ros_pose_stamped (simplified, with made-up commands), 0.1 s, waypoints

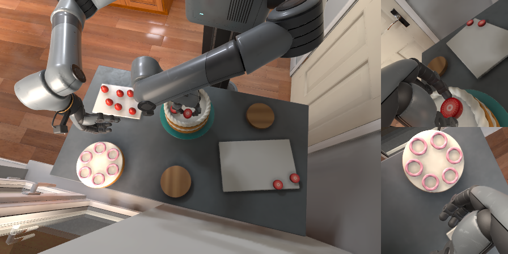R 576 -261 1027, -32 67 -67, 28 -61 -74, 49, tips 17 14 124, 27 80 124, 6 80 124, -16 80 121. L 453 -34 1002, -1 0 -100, 26 -97 -1, 15, tips 16 -24 123, 25 -67 125, 6 -45 65, -13 -42 58. Base. Camera 710 49 1614, -31 -9 -95, -27 96 0
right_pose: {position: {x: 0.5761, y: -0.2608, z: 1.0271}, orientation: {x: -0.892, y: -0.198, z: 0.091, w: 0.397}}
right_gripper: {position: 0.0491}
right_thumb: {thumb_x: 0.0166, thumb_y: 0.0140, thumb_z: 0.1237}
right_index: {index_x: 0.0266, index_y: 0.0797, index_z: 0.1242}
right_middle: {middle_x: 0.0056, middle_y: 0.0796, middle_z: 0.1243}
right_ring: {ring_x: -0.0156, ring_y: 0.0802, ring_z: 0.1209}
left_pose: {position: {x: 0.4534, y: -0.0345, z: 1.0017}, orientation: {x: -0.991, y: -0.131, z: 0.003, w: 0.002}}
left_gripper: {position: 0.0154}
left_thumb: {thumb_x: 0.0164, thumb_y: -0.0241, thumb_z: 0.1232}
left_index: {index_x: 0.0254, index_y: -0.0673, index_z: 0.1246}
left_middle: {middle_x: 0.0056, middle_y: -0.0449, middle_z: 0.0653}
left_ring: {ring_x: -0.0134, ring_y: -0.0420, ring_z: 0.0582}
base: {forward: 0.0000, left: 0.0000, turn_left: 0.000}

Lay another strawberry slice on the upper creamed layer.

right_pose: {position: {x: 0.5767, y: -0.2602, z: 1.0271}, orientation: {x: -0.891, y: -0.198, z: 0.091, w: 0.397}}
right_gripper: {position: 0.0485}
right_thumb: {thumb_x: 0.0168, thumb_y: 0.0141, thumb_z: 0.1237}
right_index: {index_x: 0.0268, index_y: 0.0795, index_z: 0.1242}
right_middle: {middle_x: 0.0056, middle_y: 0.0804, middle_z: 0.1248}
right_ring: {ring_x: -0.0159, ring_y: 0.0809, ring_z: 0.1209}
left_pose: {position: {x: 0.4528, y: -0.0471, z: 0.9757}, orientation: {x: -0.990, y: -0.138, z: 0.003, w: -0.001}}
left_gripper: {position: 0.0009}
left_thumb: {thumb_x: 0.0174, thumb_y: -0.0301, thumb_z: 0.1222}
left_index: {index_x: 0.0244, index_y: -0.0619, index_z: 0.1235}
left_middle: {middle_x: 0.0056, middle_y: -0.0450, middle_z: 0.0653}
left_ring: {ring_x: -0.0133, ring_y: -0.0420, ring_z: 0.0581}
base: {forward: -0.0002, left: 0.0000, turn_left: 0.001}
